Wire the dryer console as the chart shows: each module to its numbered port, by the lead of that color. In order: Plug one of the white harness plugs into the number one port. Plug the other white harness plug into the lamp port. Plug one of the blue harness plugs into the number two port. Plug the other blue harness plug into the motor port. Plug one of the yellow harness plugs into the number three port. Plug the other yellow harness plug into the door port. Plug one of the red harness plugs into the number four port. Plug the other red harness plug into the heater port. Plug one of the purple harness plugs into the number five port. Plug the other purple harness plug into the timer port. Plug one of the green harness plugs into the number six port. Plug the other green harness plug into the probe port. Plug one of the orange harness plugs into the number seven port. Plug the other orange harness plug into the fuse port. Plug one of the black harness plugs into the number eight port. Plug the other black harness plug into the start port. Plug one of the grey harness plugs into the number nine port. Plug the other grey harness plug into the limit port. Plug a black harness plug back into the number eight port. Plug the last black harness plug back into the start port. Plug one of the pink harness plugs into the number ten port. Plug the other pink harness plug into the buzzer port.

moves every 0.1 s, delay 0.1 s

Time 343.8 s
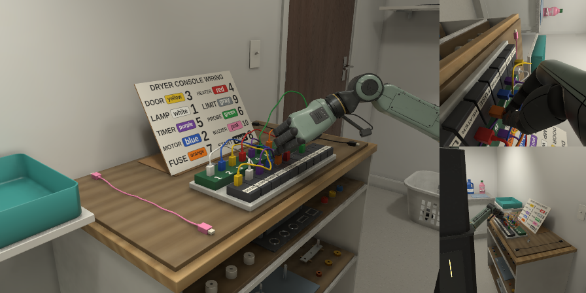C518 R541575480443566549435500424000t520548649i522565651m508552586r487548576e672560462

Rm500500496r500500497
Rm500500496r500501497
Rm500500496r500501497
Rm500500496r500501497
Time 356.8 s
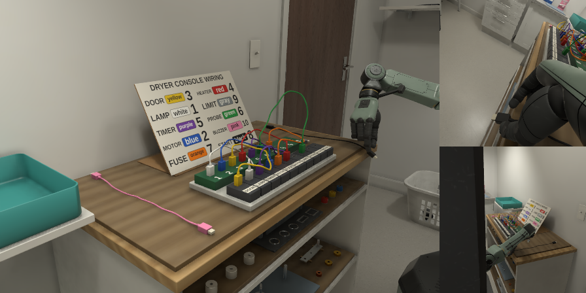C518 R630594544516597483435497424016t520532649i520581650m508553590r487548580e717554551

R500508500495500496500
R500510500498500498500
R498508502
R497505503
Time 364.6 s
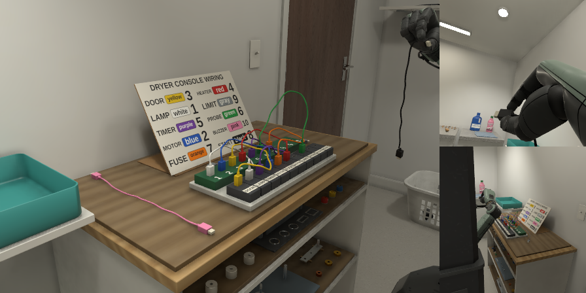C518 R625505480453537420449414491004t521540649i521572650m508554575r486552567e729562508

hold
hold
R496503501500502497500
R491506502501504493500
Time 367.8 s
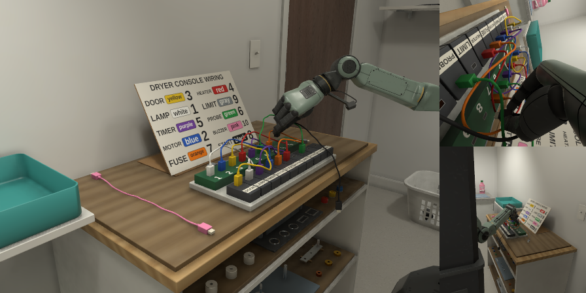C518 R546573519450578537433492426002t519542648i522572650m508554575r486551567e676547514

R500504501500500498500t502522492i503476491m500500499r500501499
Rt502515495i502483494
Rt502516495
Rm500500501
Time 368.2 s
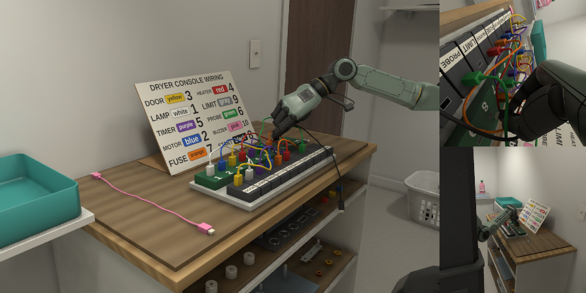C518 R546575519452580537433494426003t519541648i521572651m508554575r486552566e675546514

Rr500500501
hold
hold
hold
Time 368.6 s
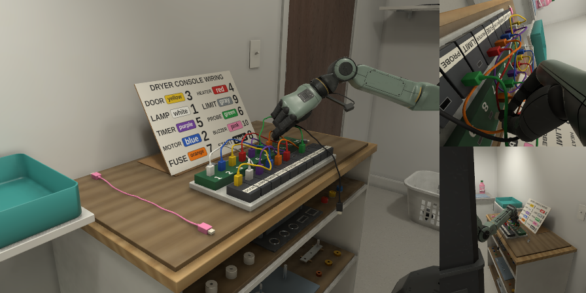C518 R546575519452580537433494426003t519541649i521572650m508554575r486552567e675546514

hold
hold
hold
hold
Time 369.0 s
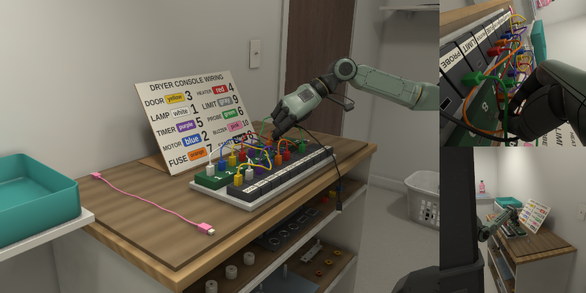C518 R546575519452580537433494426003t519541649i521572650m508554575r486552567e675546514

hold
hold
hold
hold
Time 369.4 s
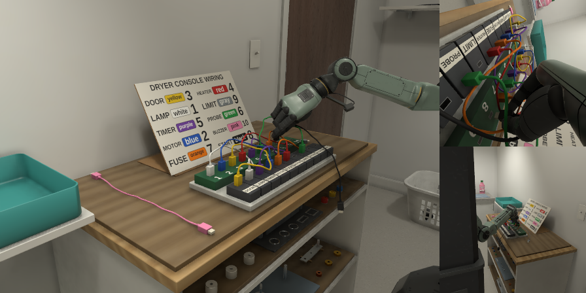C518 R546575519452580537433494426003t519541649i521572650m508554575r486552567e675546514

hold
hold
hold
hold
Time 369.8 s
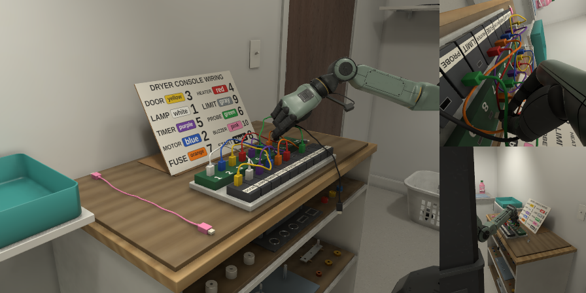C518 R546575519452580537433494426003t519541649i521572650m508554575r486552567e675546514

hold
hold
hold
hold
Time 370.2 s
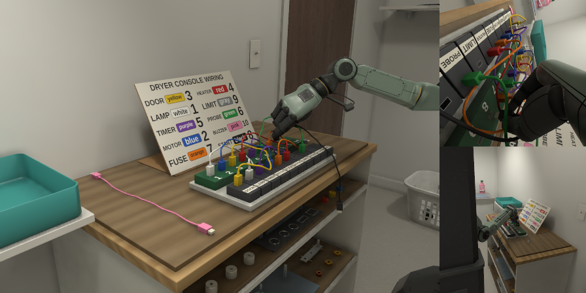C518 R546575519452580537433494426003t519541649i521572650m508554575r486552567e675546514

hold
hold
hold
hold
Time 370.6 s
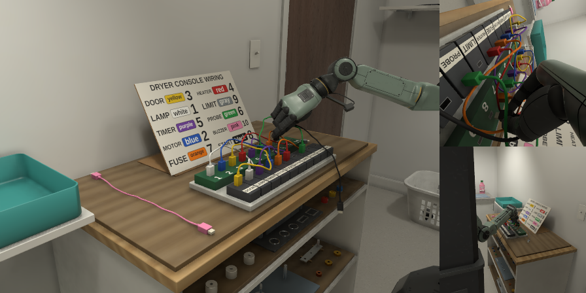C518 R546575519452580537433494426003t519541649i521572650m508554575r486552567e675546514

hold
R501502500498502501500
R502504500496503501500
R502504500497502501500
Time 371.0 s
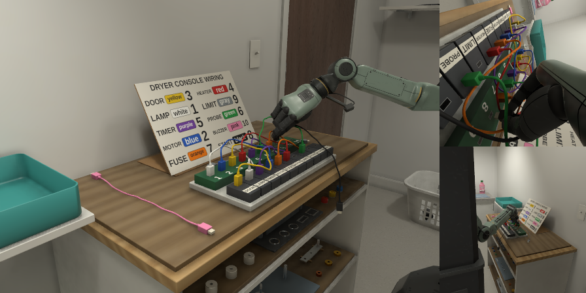C518 R546575519452580536432492427003t519541649i521572650m508554575r486552567e675546514

R500503500
R500503500500501500500
R500504499500502500500
R500505500499502501500
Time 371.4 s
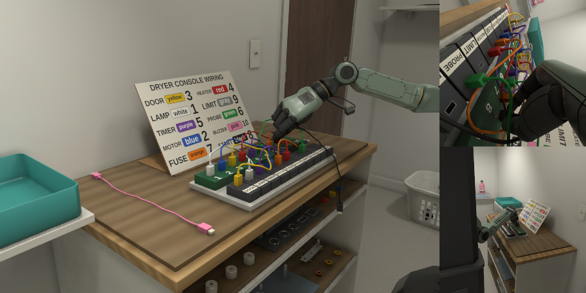C518 R547577519452580535431490429003t519541649i521572650m508554575r486552567e676547514

R500505500498502502500
Rt502519494i503481493r500499500
Rt503522493i504478492
Rt504525491i505474490
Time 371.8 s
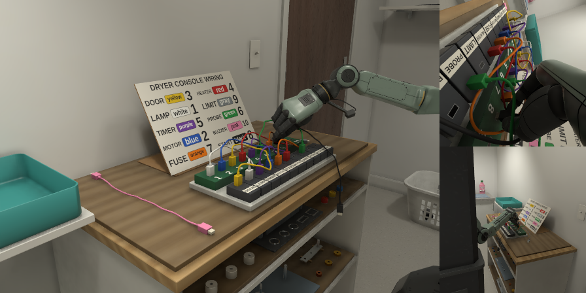C518 R546578519451580535429487431003t518541648i521572650m508554575r486552567e677547514

Rt504528489i505471488
Rt505531488i504468486
Rt505533486i502465483
hold
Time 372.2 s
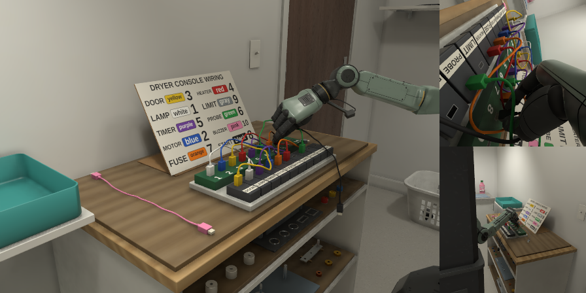C518 R546578519451580535429487431002t518542648i525571651m508554576r486552567e677548514

hold
Ri506466484
hold
hold
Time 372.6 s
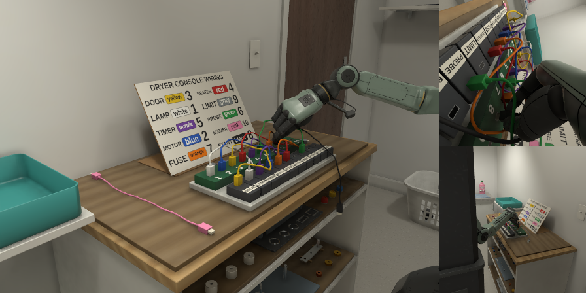C518 R546578519451580535429487431002t516542648i522571650m508554576r486552567e677548514

hold
hold
hold
hold
